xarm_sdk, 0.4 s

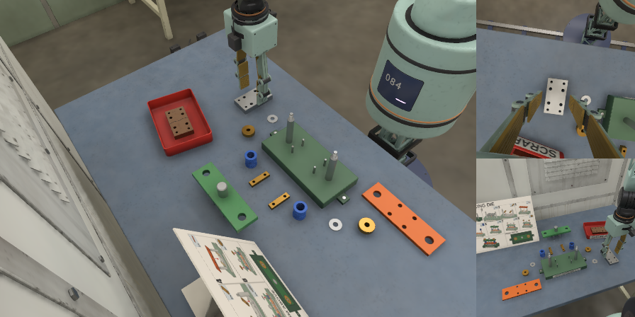R 466 -258 54, 0 0 -100, 0 100 0, 74. Base. Camera 929 376 790, -31 -50 -81, -81 59 -6
arm.set_servo_cartesian([465.5, -258.1, 54.1, 180.0, 0.0, -180.0])
arm.set_gripper_position(359)
base.move(0.0, 0.0, 0.0)

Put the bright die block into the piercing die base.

arm.set_servo_cartesian([464.6, -257.7, 28.6, 180.0, 0.0, -180.0])
base.move(0.0, -0.2, 0.0)
